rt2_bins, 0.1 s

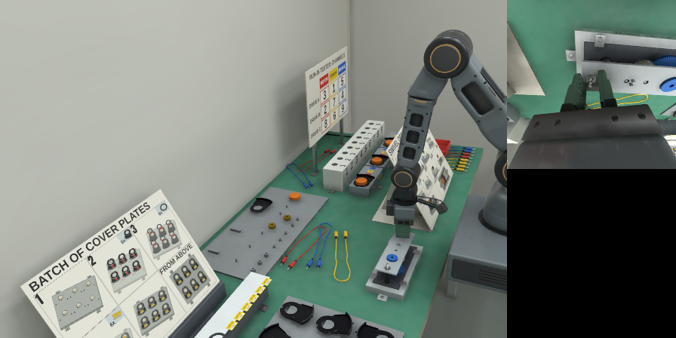R 330 4 83, 1 0 -100, -26 97 -1, 23. Base. Camera 63 1154 878, 50 -75 -44, -86 -51 -11

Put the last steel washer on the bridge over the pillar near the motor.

0 128 128 131 128 128 128 192 128 128 128
